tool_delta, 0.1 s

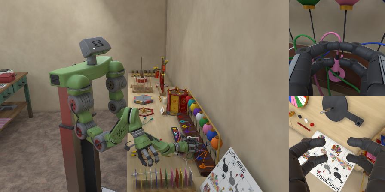R 31 725 1028, 39 85 -35, -34 48 81, 37, tips 19 -27 130, 18 26 131, -18 27 130, -18 -26 130. L 367 940 1579, 95 4 32, 32 1 -95, 0, tips 18 11 132, 18 -1 132, -18 -11 132, -18 11 132. Base. Camera 1019, 0 34 94, 100 0 0

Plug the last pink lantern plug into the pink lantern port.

R500500500500500500501t500500500i500500500m500501500r500500500 L498500500500500500500t501488491i500519485m500522486r500478486 B500500500
